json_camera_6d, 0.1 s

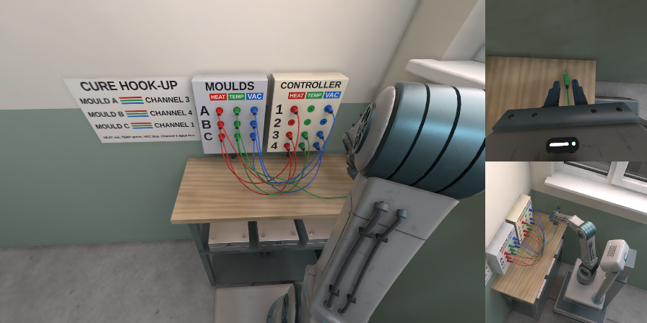R 433 77 635, 49 61 63, 18 63 -75, 24. Base. Camera 538, 0 -76 -65
{"arm": {"position": [0.433, 0.077, 0.635], "rotation": [0.855, -0.478, -0.201, 0.178, 0.635, -0.752], "gripper": 0.024}, "base": [0.000, 0.000, 0.000]}

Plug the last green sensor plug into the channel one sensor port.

{"arm": {"position": [0.433, 0.079, 0.637], "rotation": [0.855, -0.476, -0.205, 0.175, 0.637, -0.751], "gripper": 0.024}, "base": [0.000, 0.000, 0.000]}
